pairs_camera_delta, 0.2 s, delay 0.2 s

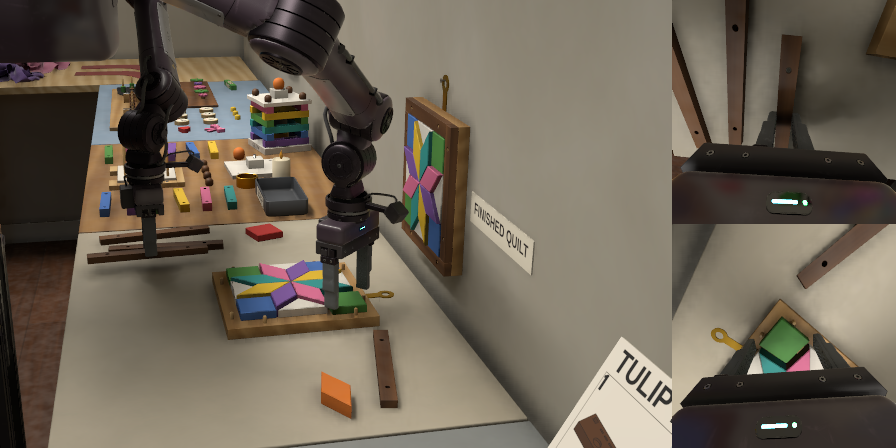R 18 103 1426, -1 95 32, -53 27 -80, 83. L -329 40 1633, -1 95 32, 28 31 -91, 21. Base. Camera 600, 1 -95 -32

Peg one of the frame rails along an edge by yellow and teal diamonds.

R: position x=+16 y=+14 z=-54 | L: position x=+16 y=-26 z=-27 rotation rx=+0.2 ry=-10.1 rz=-3.4 grip=-8 | base forward=+0 left=+0 turn_left=+0.0
